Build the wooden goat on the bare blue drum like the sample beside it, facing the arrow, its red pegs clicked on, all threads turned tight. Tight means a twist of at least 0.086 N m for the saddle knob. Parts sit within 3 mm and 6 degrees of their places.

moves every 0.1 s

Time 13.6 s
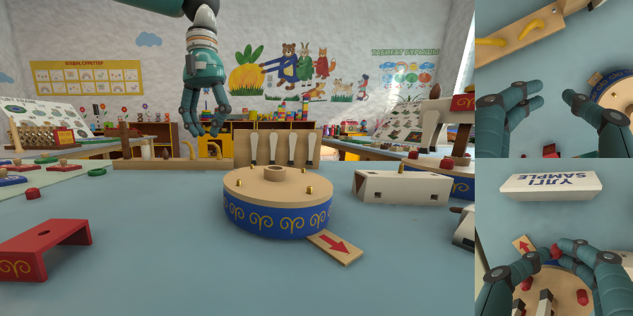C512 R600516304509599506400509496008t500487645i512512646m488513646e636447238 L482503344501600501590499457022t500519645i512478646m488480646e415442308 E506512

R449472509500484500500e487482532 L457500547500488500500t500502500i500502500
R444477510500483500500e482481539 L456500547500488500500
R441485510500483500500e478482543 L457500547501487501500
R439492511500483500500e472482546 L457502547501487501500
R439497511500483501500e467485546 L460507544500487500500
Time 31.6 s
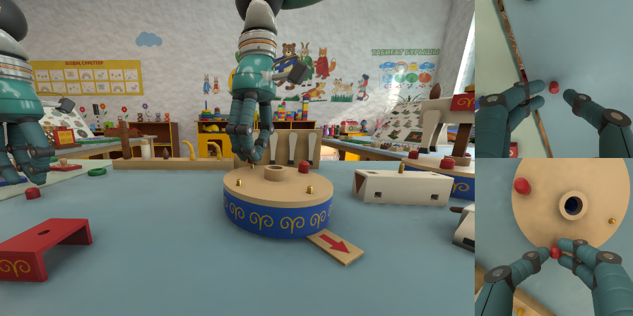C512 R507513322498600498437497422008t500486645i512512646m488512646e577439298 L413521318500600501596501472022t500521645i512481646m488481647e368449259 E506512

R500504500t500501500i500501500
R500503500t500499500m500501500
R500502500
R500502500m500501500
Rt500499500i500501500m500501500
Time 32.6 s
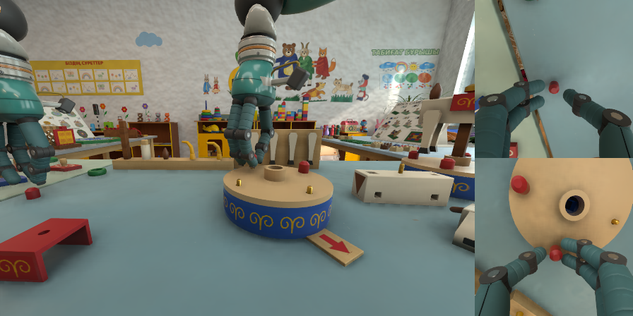C512 R507515322498600498437497422018t500482645i512517646m488517647e577440298 L413521318500600501596501472022t500521645i512481646m488481647e368449259 E506512

R500494500501500499500
R501490499
R500493499501500499500
hold
hold
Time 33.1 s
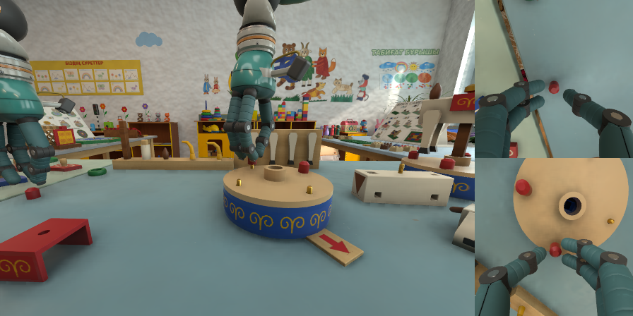C512 R507512322499600500437499422018t500482645i512517646m488517647e577438298 L413521318500600501596501472022t500521645i512481646m488481647e368449259 E506512

hold
Rt500504500i500497500m500496500
Rt500505500i500496500m500495500
Rt500505500m500495500
Rt500504500i500496500m500495500
Rt500502499i500499500m500498499
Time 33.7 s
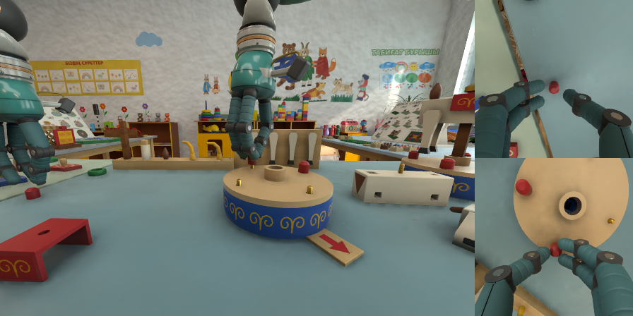C512 R507512322499600500437499422008t500487646i512513646m488512647e577438298 L413521318500600501596501472022t500521645i512481646m488481647e368449259 E506512

Rt500510496i500493498m500492497
Rt500514493i500490496m500489495
Rt500507497i500495498m500495498
R500502500t500500501i500499500m500499500
R501511500t500498501i500498499
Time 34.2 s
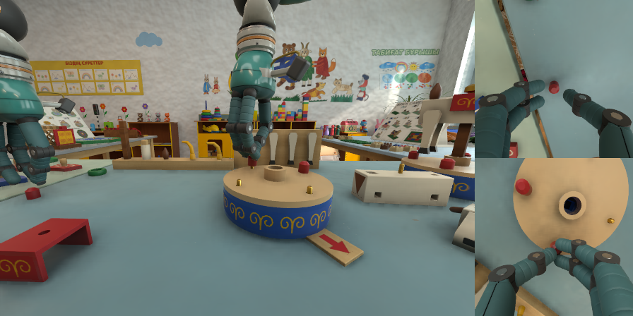C512 R507512322499600500437499422000t500495642i512510646m488507645e577438298 L413521318500600501596501472022t500521645i512481646m488481647e368449259 E506512

R500519500t500498501i500499499
R500518500e498504502
Ri500498500e498504502
hold
hold
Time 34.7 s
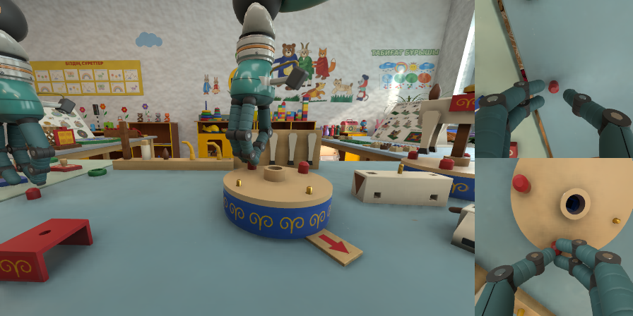C512 R507514322499600501437500422000t500493642i512510645m488507644e577439298 L413521318500600501596501472022t500521645i512481646m488481647e368449260 E506512

R501511498
R501510498
R501508498
R501504498
R501499498
R501494499
R501490499t500497502i500502500m500503501
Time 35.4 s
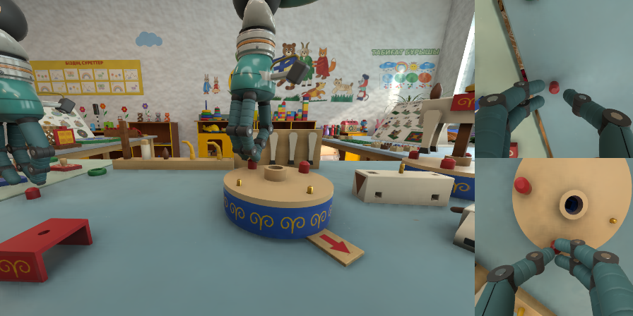C512 R507512322499600500437499422000t500492643i512509646m488508645e577439298 L414521318500600501596501472022t500521645i512481646m488481647e368449259 E506512

R501487499t500492502i500507501m500507501
R500489500t500488502i500510501m500510501
R500492500m500509501
R500496500e499495498
hold
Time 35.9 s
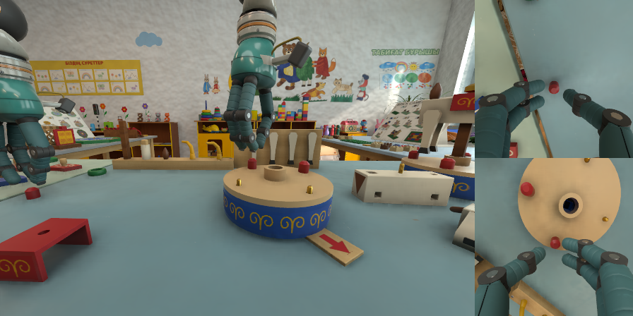C512 R507508322499600500437499422020t500481645i512519647m488518647e577436297 L413521318500600501596501472022t500521645i512481646m488481647e368449259 E506512

hold
hold
R500498500 L501506499
R500496501500498500500 L502512498500500499500
R500490505500491500500 L502514498t500497499i500502499m500503499
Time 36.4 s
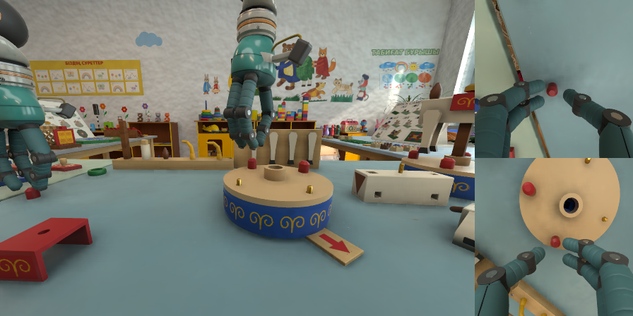C512 R507506322499600500440499420021t500480645i512519647m488519647e577436297 L414524318500600501596500472022t500520645i512481646m488481647e368449260 E506512

R501485509500482500500 L500512499t500497500i500503500m500503500
R502486514500473500500 L500507499t500496500i500504500m500505500
R503490518500467500500e499504502 L500503500t500496501
R503494520500464500500e496505503 Lt500496500i500504500m500505500
R503497520500463500500e496508504 Lt500499500i500501500m500501500
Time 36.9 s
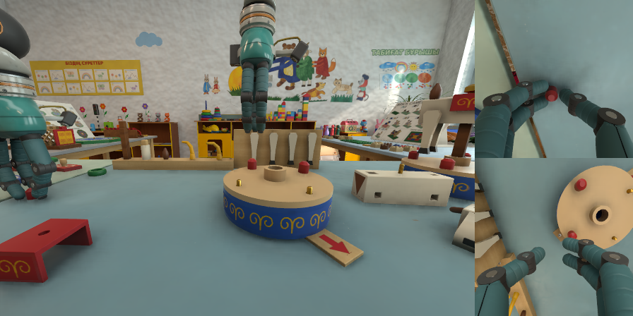C512 R508500331499600499493499400021t500480645i512519647m488519647e576438297 L414527318500600501596500472011t500515646i512486646m488486646e368449260 E506512

R503500521501463500500e496511505 Lt500497498i500503499m500503499
R503500521501464500500e495511505 L500497500t500499500i500499500m500501500
R504502520500465500500e493509505 L500489500t500497499i500502499m500502499
R503502519500466500500 L502480500500501500500i500501500
R502502515501472500500 L513477497500505500500
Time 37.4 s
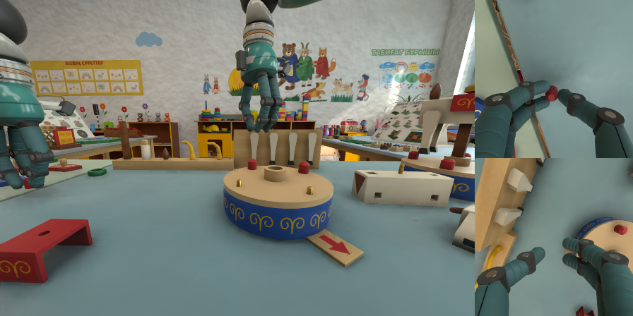C512 R510501342499600499555500417021t500480645i512519647m488519647e573443300 L415521317500600502596500471009t500513645i512487646m488488646e368449259 E506512

R501502511501480500500 L527477495500510500500
R501501506500490500500 L541479493500514500500m500501500
R501500502500497500500 L551482491500518500500
L555486489500520500500e520491537
L557489489499520500500e526486541
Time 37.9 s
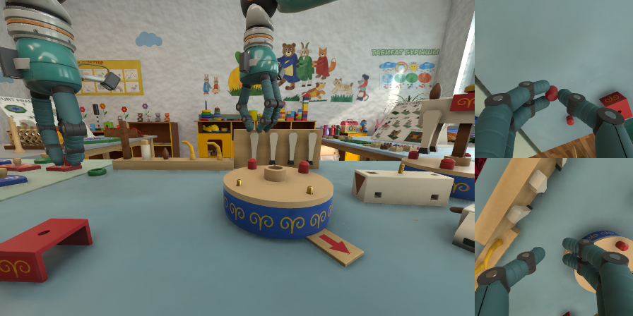C512 R510501344500600500566500425021t500480645i512519647m488519647e572445301 L441511313500600502582501442009t500513645i512487646m488487646e374446272 E506512

R500500500 L557492490500519500500
L557496489500519500500
L558498489499520500500
L558499489499520499500
L558499489500519499500e551492536
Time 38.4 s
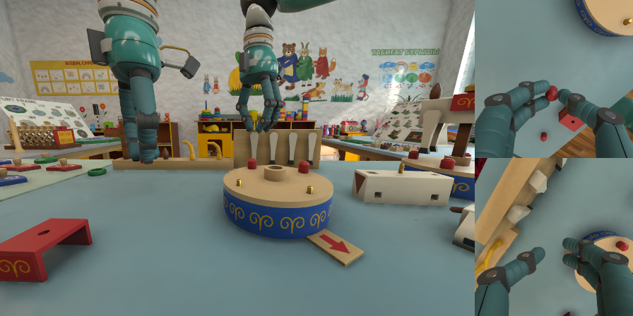C512 R510501344500600500566500425021t500480645i512519647m488519647e572445301 L473509306500600501554501416009t500513645i512487646m488487646e396441297 E506512

L557499490500519499500e555492531
L556499490500519499500e556495526
L553500490500518499500e553499521
L541505492500514500500e542502515
L526510495500509500500e528504509
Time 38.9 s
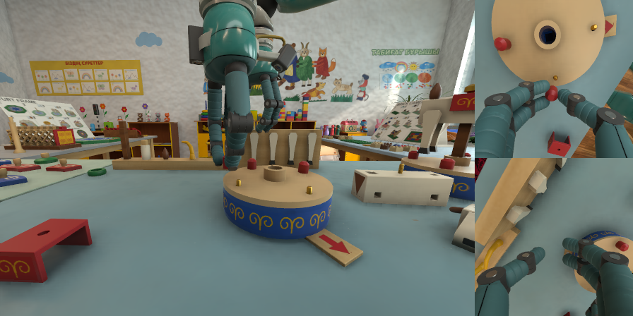C512 R510501344500600500566500425021t500480645i512519647m488519647e572445301 L500510301500600501526501403009t500513645i512487646m488487646e425439310 E506512

L512507498e513503504
L503502500500501499500
L500500500
hold
Lt500499500
